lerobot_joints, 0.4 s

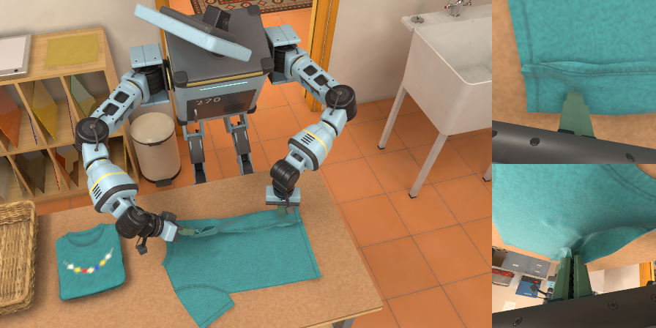R joints 124 41 -112 65 -28 70 57, 603 -219 897, -11 73 -67, -81 -45 -36, 3. L joints 124 21 -110 84 -84 72 -137, 558 101 816, 0 0 -100, -31 -95 0, 0. Torso joints 372. Base. Camera 1370 -240 2048, -64 17 -75, 26 97 0
{"right_j1.pos": 124.3, "right_j2.pos": 41.5, "right_j3.pos": -112.1, "right_j4.pos": 65.0, "right_j5.pos": -28.3, "right_j6.pos": 70.2, "right_j7.pos": 57.3, "right_grip.pos": 3, "left_j1.pos": 123.7, "left_j2.pos": 20.8, "left_j3.pos": -109.8, "left_j4.pos": 83.8, "left_j5.pos": -84.2, "left_j6.pos": 72.4, "left_j7.pos": -136.6, "left_grip.pos": 0, "t1.pos": 371.6, "forward.pos": 0.0, "left.pos": 0.0, "turn_left.pos": 0.0}

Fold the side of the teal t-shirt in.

{"right_j1.pos": 122.2, "right_j2.pos": 37.9, "right_j3.pos": -112.7, "right_j4.pos": 58.3, "right_j5.pos": -26.2, "right_j6.pos": 73.4, "right_j7.pos": 61.5, "right_grip.pos": 0, "left_j1.pos": 123.5, "left_j2.pos": 20.9, "left_j3.pos": -109.8, "left_j4.pos": 83.8, "left_j5.pos": -84.2, "left_j6.pos": 72.4, "left_j7.pos": -136.7, "left_grip.pos": 0, "t1.pos": 371.5, "forward.pos": 0.0, "left.pos": 0.0, "turn_left.pos": 0.0}
